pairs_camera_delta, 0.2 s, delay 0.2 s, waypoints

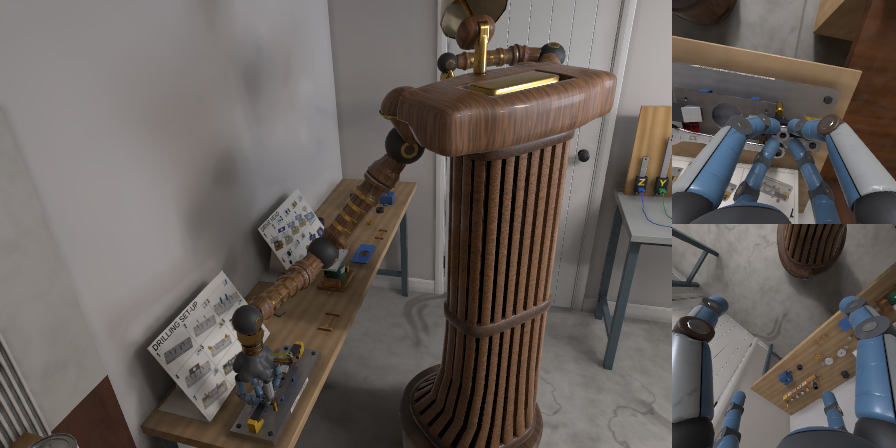R 477 -402 2131, 9 88 46, -94 -8 33, 195, tips 0 -110 179, 109 0 179, 0 109 179, -109 0 179. L -217 509 1466, 8 89 46, 58 33 -74, 24, tips 0 21 179, 21 0 179, 0 -23 179, -23 0 179. Base. Camera 1195, -8 -88 -46

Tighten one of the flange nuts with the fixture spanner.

R: position x=+1 y=+0 z=+0 rotation rx=-0.2 ry=-0.5 rz=-0.2 | L: position x=+0 y=+0 z=+0 rotation rx=-4.3 ry=-43.0 rz=-22.4 grip=+1 thumb thumb_x=+0 thumb_y=-1 thumb_z=+0 index index_x=+0 index_y=+0 index_z=+0 middle middle_x=+0 middle_y=+1 middle_z=+0 ring ring_x=+1 ring_y=+0 ring_z=+0 | base forward=+0 left=+0 turn_left=+0.0
